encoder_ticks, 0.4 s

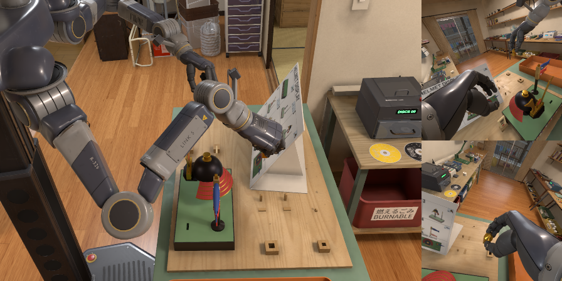R joints 52 60 -63 100 40 -83 59, 573 -235 336, 13 29 -95, 92 -39 0, 15, tips 15 30 124, 24 62 126, 7 60 125, -10 43 56, -22 42 51. L joints 60 86 -101 111 88 -24 24, 463 64 329, -3 -49 -87, -83 49 -25, 19, tips 15 -30 125, 24 -63 125, 6 -63 126, -10 -40 66, -21 -39 60. Torso joints 715. Base. Camera 310 -951 975, 13 77 -63, 98 -19 -3
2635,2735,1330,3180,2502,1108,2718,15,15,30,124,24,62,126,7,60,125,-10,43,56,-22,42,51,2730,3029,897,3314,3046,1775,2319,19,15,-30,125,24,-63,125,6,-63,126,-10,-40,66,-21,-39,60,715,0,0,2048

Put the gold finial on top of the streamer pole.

2778,2670,1295,3418,2511,995,2746,0,18,46,119,22,50,122,6,55,124,-10,43,56,-21,42,51,2729,3029,898,3313,3047,1774,2319,19,15,-29,125,24,-64,126,6,-63,126,-10,-40,66,-21,-39,60,715,0,0,2048
